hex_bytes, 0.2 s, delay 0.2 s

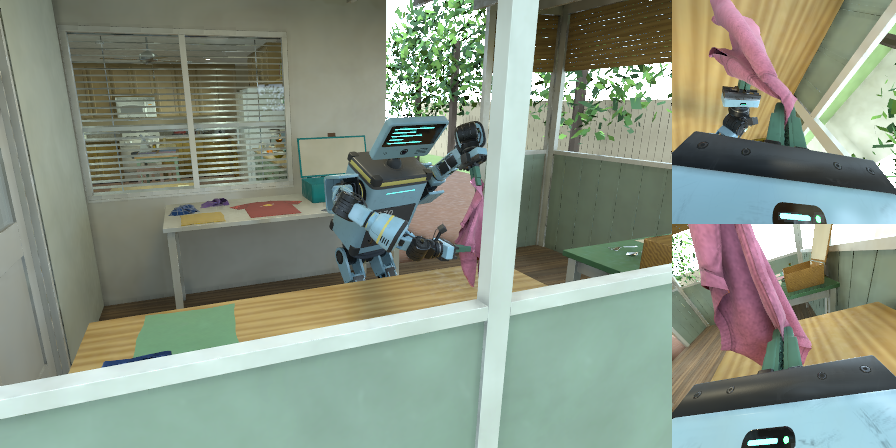R 482 538 1584, 94 11 31, 31 2 -95, 3. L 518 297 1622, 7 85 -52, 44 -50 -75, 3. Base. Camera 1547, 0 26 96, 100 2 0

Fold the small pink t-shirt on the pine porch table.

8137E477E80C7E3808FFF8117F37F88147EE95AFFF800800800
